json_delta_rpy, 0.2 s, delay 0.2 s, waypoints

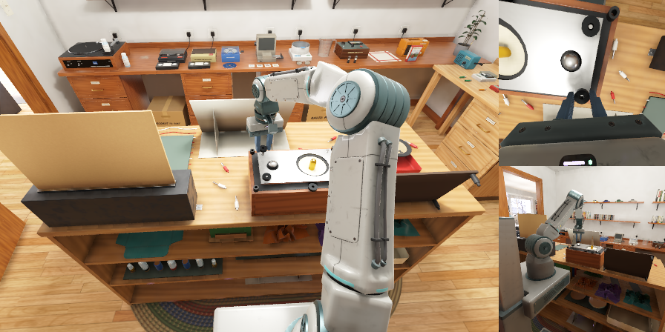R 644 65 186, 1 1 -100, -23 97 1, 29. Base. Head -3 45. Camera 4 146 736, 71 -4 -71, -5 -100 0

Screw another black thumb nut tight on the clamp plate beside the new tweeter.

{"arm": {"position": {"x": 3.7, "y": -1.6, "z": -18.2}, "grip": 0.00}, "base": {"forward": 0.1, "left": 0.0, "turn_left": 0.0}, "head": {"pan": 0.2, "tilt": 0.0}}
